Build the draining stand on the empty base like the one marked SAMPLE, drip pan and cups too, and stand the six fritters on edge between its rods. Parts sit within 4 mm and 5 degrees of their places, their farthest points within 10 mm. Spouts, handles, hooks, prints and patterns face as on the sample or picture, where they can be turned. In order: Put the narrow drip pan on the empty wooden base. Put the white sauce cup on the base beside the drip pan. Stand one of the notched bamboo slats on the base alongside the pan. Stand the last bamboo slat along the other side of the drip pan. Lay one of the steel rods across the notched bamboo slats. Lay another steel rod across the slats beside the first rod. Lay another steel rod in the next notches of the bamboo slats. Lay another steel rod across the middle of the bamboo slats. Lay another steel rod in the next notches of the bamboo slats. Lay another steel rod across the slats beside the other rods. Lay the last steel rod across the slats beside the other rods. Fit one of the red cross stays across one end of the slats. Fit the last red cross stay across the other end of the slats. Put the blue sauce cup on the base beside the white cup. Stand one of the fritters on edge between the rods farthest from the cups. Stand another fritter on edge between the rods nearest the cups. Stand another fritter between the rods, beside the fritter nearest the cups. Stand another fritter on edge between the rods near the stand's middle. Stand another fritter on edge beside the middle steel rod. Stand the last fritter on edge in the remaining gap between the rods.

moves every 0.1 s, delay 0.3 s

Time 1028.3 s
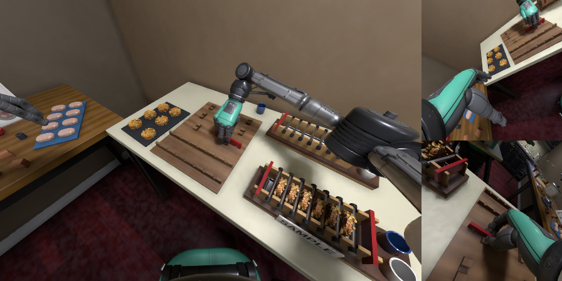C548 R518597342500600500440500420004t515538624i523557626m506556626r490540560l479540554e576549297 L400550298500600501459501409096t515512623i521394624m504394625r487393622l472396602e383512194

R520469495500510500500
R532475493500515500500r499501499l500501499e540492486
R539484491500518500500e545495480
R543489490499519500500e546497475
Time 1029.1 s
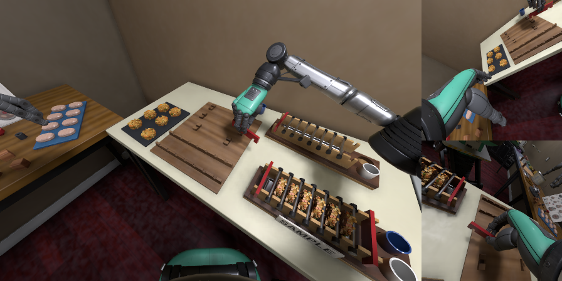C548 R533583339500600500422500437004t515538624i523557626m506556626r490542556l478542551e595545289 L400550298500600501459501409096t515512623i521394624m504394625r487393622l472396602e382512194

R543492491500520500500
R543493490499520500500
R543493490499520500500
R542495491500519500500
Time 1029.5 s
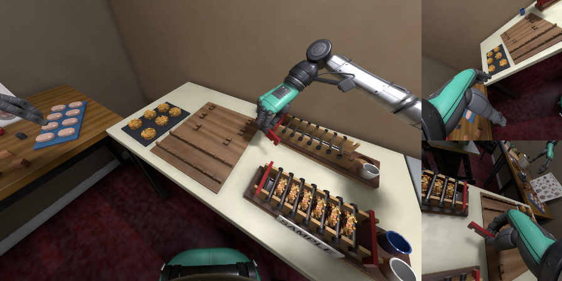C548 R552579335500600500407501464004t515538624i523557626m506556626r490542556l478542551e613543273 L400550298500600501459501409096t515512623i521394624m504394625r487393622l472396602e382512194

R542496491500519500500
R542498491500520500500
R542499491500520500500
R542500491500520500500
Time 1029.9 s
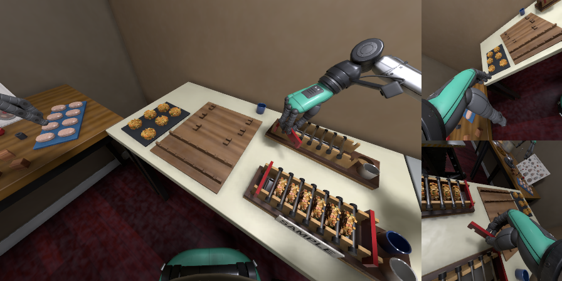C548 R567576331500600500401500487004t515538624i523557626m506556626r490542556l478542551e620541262 L400550298500600501459501409096t515512623i521394624m504394625r487393622l472396602e382512194

R543499491500520500500
R543499491500520499500
R542499491500519499500
R542500491500519500500
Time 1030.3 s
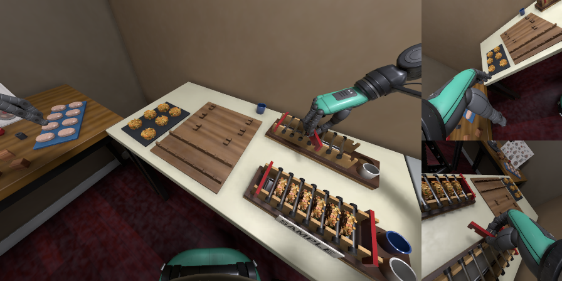C548 R586576327500600500402500519004t515538624i523557626m506556626r490542556l478542551e628535244 L400550298500600501459501409096t515512623i521394624m504394625r487393622l472396602e382512194

R542500491500520500500
R542501490499520500500e502492474
R539503491499518500500e500494479
R529508494500513500500
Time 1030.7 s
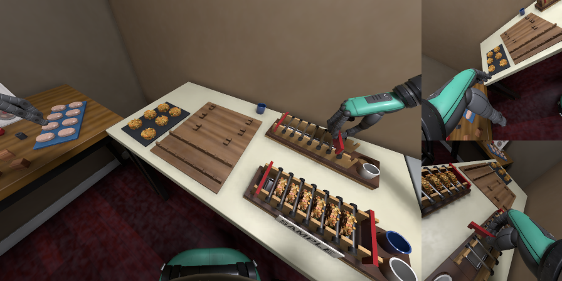C548 R601576324501600500409501541004t515538624i523557626m506556626r490542556l478542551e629531235 L400550298500600501459501409096t515512623i521394624m504394625r487393622l472396602e382512194

R517514496500508499500
R506511499
hold
hold
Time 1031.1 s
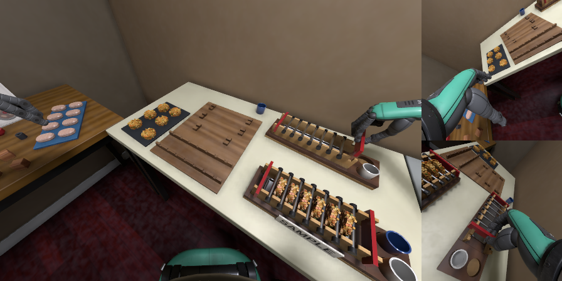C548 R616577321500600499422501562004t515538624i523557626m506556626r490542556l478542551e629528227 L400550298500600501459501409096t515512623i521394624m504394625r487393622l472396602e382512194

Rt500509497i499495498r500501500
hold
hold
R500500500
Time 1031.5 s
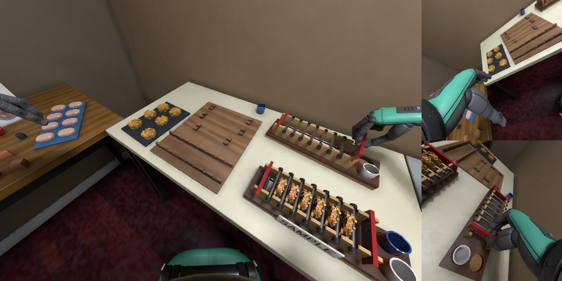C548 R618580320501600499423502564004t515538624i523557626m506556626r490543556l478542551e629528226 L400550298500600501459501409096t515512623i521394624m504394625r487393622l472396602e382512194

hold
R500502500501499501500
R501505500502499502500
R501506499
R501505499
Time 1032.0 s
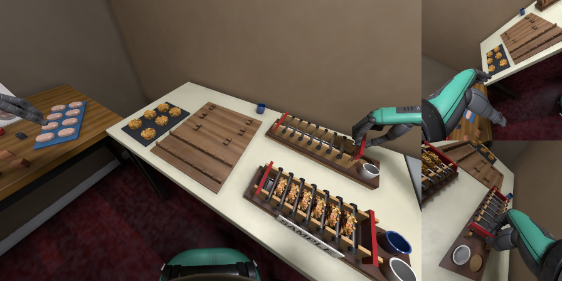C548 R618580320501600499423501564004t515537624i523556625m506556626r490543556l478542551e629528226 L400550298500600501459501409096t515512623i521394624m504394625r487393622l472396602e382512194

R500504500
R500504500
R500505500
R500505500
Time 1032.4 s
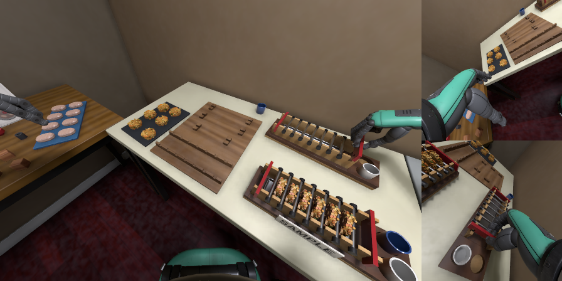C548 R618582320499600501423499564004t515537624i523556625m506556626r490543556l478542551e629528225 L400550298500600501459501409096t515512623i521394624m504394625r487393622l472396602e382512194

hold
hold
hold
hold
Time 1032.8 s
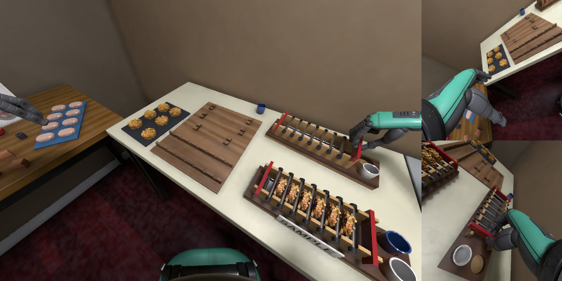C548 R618584321499600501423499564004t514537624i523556625m506556626r490543556l478542551e629528225 L400550298500600501459501409096t515512623i521394624m504394625r487393622l472396602e383512194

hold
R500504499t502519493i499491497m500491496r500499501l501500501
R500506499t504531485i497485493m499485491
R500508499t505538479i496482491m499481489
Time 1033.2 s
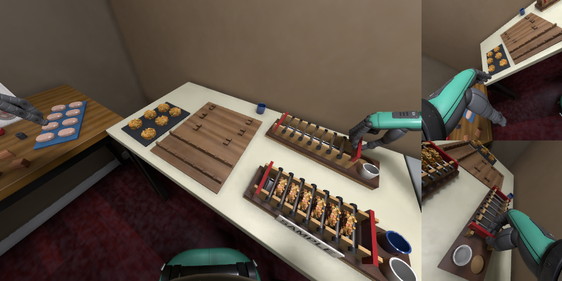C548 R618584321499600501423499564004t514537624i523556625m506556626r490543556l478542551e629528225 L400550298500600501459501409096t515512623i521394624m504394625r487393622l472396602e383512194

R501509500r500501499
R501510500i499482491l500500499
R501511500i503481491
R501513500t506536480
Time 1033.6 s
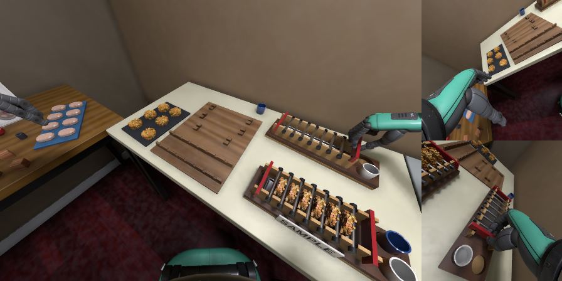C547 R618585321499600501423499563002t513539624i516555624m504555625r490542557l478542552e630528226 L400550298500600501459501409096t515512623i521394624m504394625r487393622l472396602e383512194

R501514500
R501515499i496483492
R501515499
R501515500499499500500
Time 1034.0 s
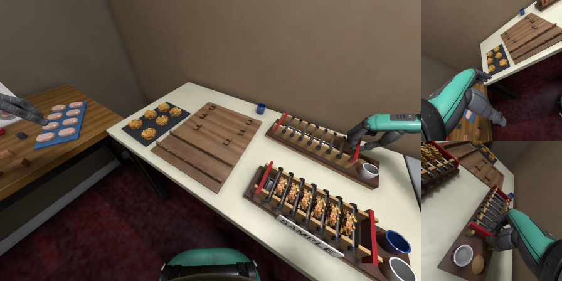C547 R618586321499600502423499564002t515539624i525555625m505555625r490543556l478542551e630528226 L400550298500600501459501409096t515512623i521394624m504394625r487393622l472396602e383512194

R501509501i501481491
R501508501
R501510501
R502510501
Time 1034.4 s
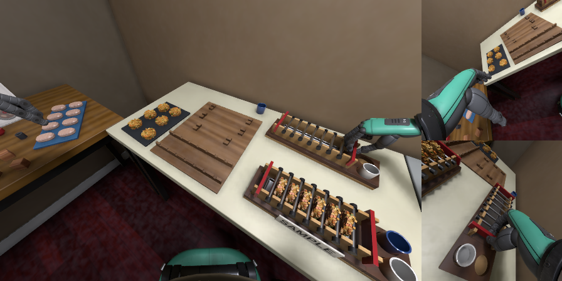C548 R618589320499600501422499563002t514539624i517556624m505555625r490543556l478542551e629528226 L400550298500600501459501409096t515512623i521394624m504394625r487393622l472396602e383512194

hold
Rt506537479i501482492
hold
hold
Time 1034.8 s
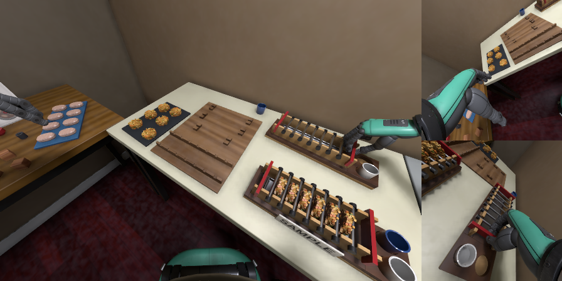C547 R618590321499600502422498563002t514539624i518555624m505555625r490543556l478542551e630528226 L400550298500600501459501409096t515512623i521394624m504394625r487393622l472396602e383512194

R501507501
R500504501t505529486i503484493m500486493
R500503501t501510497i501495499m500495498
R500502501t500499500i499500500m500501500
Rt500499500i499501500
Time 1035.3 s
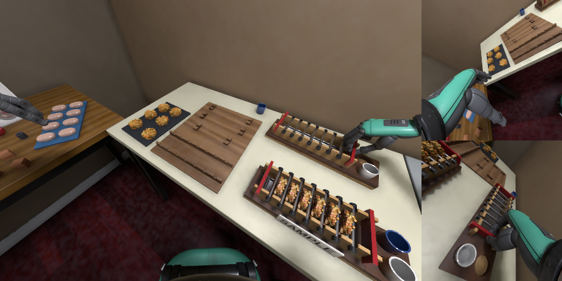C547 R618590321500600502422499563002t514539624i517555624m505555625r490543556l478542551e630528226 L400550298500600501459501409096t515512623i521394624m504394625r487393622l472396602e383512194

R500501501t500499500i499502500m500502500
Rt500499500i499503500m500502500
Rt500497499i500504500m500504500r500499502l500499501
R500499500t500496499i501502500
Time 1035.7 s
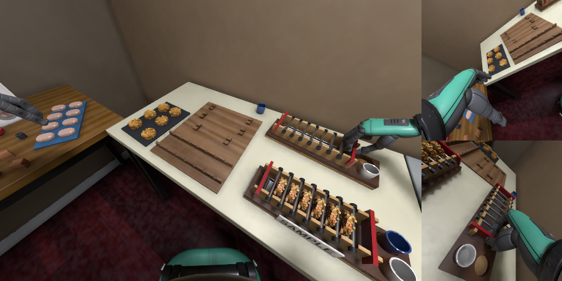C548 R618590320500600501422499563006t514536624i517557625m505556625r490543556l478542551e629528226 L400550298500600501459501409096t515512623i521394624m504394625r487393622l472396602e383512194

Rt500497500i502500500
Ri502500500m501501500r500498503l500500501
Rt501500501i503501501r500497503l501499505
Rm501501500r500498503
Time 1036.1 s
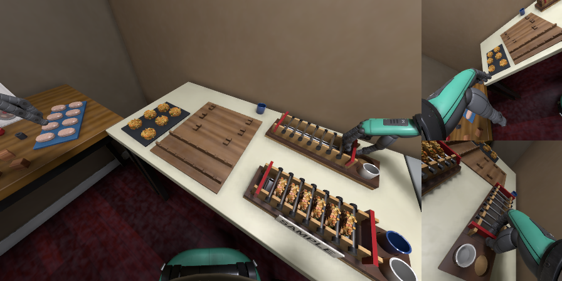C548 R618590321499600501422499563012t514533623i517560625m504560625r490542558l478541552e629528226 L400550298500600501459501409096t515512623i521394624m504394625r487393622l472396602e382512194

R500494500i502501500r500500502
R500484499l500500502
R500476500i502501500r500500502
R500475500r500500502l500500502
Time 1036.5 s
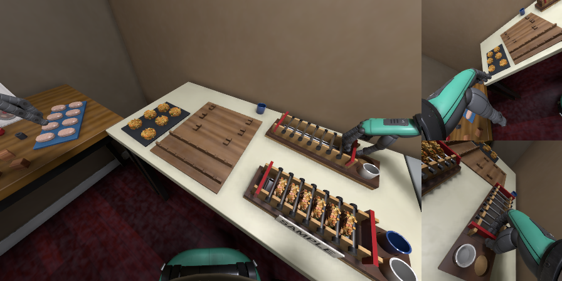C548 R618590320499600501422499563014t515532624i520560625m505560625r490540561l478540555e629528226 L400550298500600501459501409096t515512623i521394624m504394625r487393622l472396602e382512194

R500481500r500500502
R501490500i501500500m501500500r500500502
R500497500r500500502l501500501
hold
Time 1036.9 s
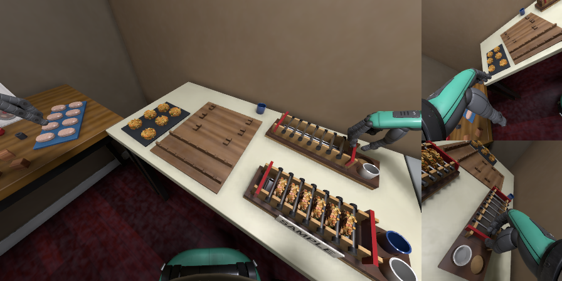C548 R618582321499600501422499563014t515532624i522561625m506561625r490540563l478540558e629528225 L400550298500600501459501409096t515512623i521394624m504394625r487393622l472396602e382512194

hold
hold
Rl500499500 B502505500
B507515500
B512527500
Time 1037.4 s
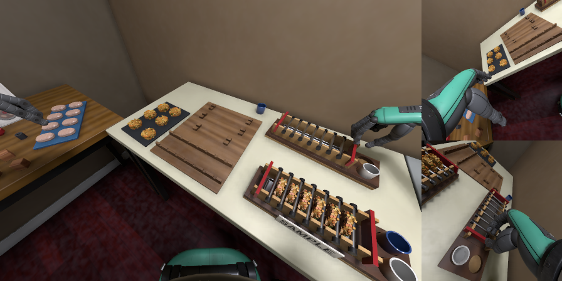C548 R618579320499600501422499563014t515532624i523561625m507561625r490540566l479540559e629527225 L400550298500600501459501409096t515512623i521394624m504394625r487393622l472396602e382512194

B517538499
B521548499
B525555499
B528560499
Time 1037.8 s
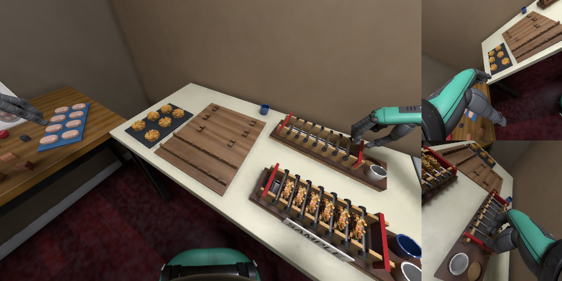C547 R617580321499600501422498563014t515532624i523561625m507561625r490540566l479539559e630527225 L400550298499600501459501409096t515512623i521394624m504394625r487393622l472396602e383512193

B529563499
B529565499
B528564499
B527561499
